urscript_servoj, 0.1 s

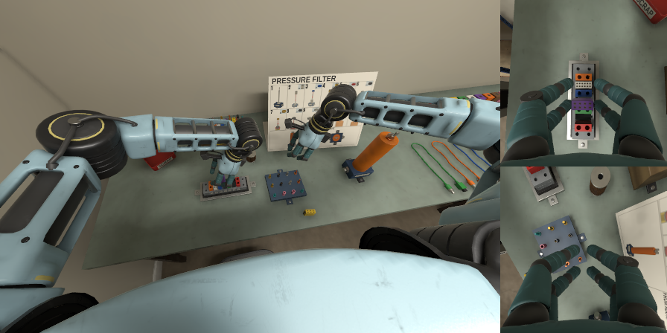R joints 96 70 -109 117 -88 64 -113, 436 -236 141, 9 23 -97, 93 -37 0, 9, tips 19 -13 131, 19 12 131, -19 12 131, -19 -13 131. L joints 87 2 -109 84 -95 100 82, 411 44 101, 0 48 -88, 100 -2 -1, 28, tips 19 22 131, 19 -22 131, -19 -24 131, -19 24 131. Torso joints 791. Base. Head -11 58. Camera 122 -15 616, 51 -10 -85, -19 -98 0
servoj([1.6773, 1.2179, -1.8941, 2.0400, -1.5422, 1.1220, -1.9676]) # right
rq_move(235) # right
set_thumb([0.019, -0.013, 0.131]) # right
set_index([0.019, 0.012, 0.131]) # right
set_middle([-0.019, 0.012, 0.131]) # right
set_ring([-0.019, -0.013, 0.131]) # right
servoj([1.5133, 0.0407, -1.8958, 1.4720, -1.6623, 1.7376, 1.4324]) # left
rq_move(192) # left
set_thumb([0.019, 0.022, 0.131]) # left
set_index([0.019, -0.022, 0.131]) # left
set_middle([-0.019, -0.024, 0.131]) # left
set_ring([-0.019, 0.024, 0.131]) # left
set_torso([0.791])
set_base([0.000, 0.000, 0.0000])
set_head([-0.1898, 1.0163])

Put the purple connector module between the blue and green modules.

servoj([1.6769, 1.2194, -1.8941, 2.0399, -1.5415, 1.1214, -1.9695]) # right
rq_move(233) # right
set_index([0.019, 0.013, 0.131]) # right
servoj([1.5116, 0.0365, -1.8990, 1.4711, -1.6682, 1.7335, 1.4389]) # left
set_index([0.019, -0.023, 0.131]) # left
set_middle([-0.019, -0.011, 0.128]) # left
set_ring([-0.019, 0.012, 0.127]) # left
set_base([0.000, 0.000, 0.0001])
